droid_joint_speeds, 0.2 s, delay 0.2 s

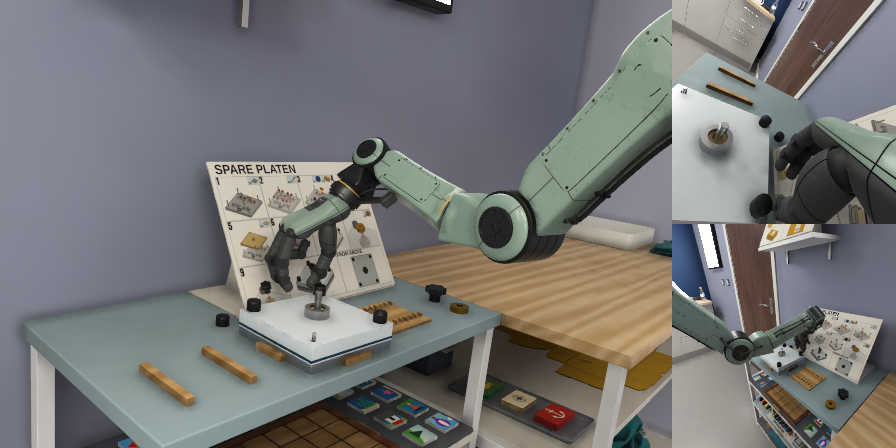R joints 7 32 73 38 -94 -71, 689 57 69, 1 3 -100, 34 94 4, 30, tips 15 36 146, 31 86 150, 8 86 149, -13 48 79. Torso joints 674. Base. Camera -92 691 377, 73 -66 -19, -65 -75 9

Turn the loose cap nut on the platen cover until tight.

[-0.02, -0.13, 0.22, 0.00, -0.06, 0.07, 0.60, 0.017, -0.017, 0.005, 0.000, 0.000, 0.000, 0.000, 0.000, 0.000, 0.000, 0.000, 0.000, 0.000, -0.001, 0.000, 0.00]
